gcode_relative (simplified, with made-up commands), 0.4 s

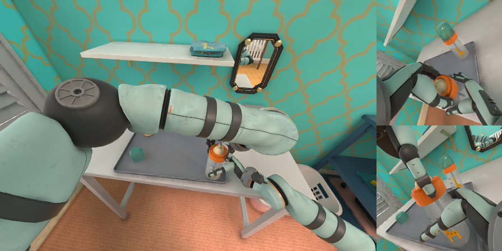R 476 -122 80, 18 95 -26, 98 -19 0, 81, tips 13 -10 103, 18 89 104, 3 90 105. L 473 -141 146, 0 0 -100, -87 -50 -1, 54, tips 13 -6 104, 18 -72 105, 3 -72 105. Camera 217 -10 487, 75 -8 -66, -9 -100 2

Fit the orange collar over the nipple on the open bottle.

T1 G91 G1 X0.0 Y0.0 Z0.0 A0.0 B0.0 C0.0 S77.5
T1 M100 (thumb) 0.1 5.0 1.0
T1 M100 (index) 0.0 -5.0 1.0
T1 M100 (middle) 0.0 -5.3 0.0
T2 G91 G1 X0.1 Y0.0 Z0.4 A-0.4 B-0.2 C-1.5 S37.7
T2 M100 (thumb) 1.0 -20.7 -4.4
T2 M100 (index) -0.1 13.4 -2.0
T2 M100 (middle) -0.5 7.6 -1.3
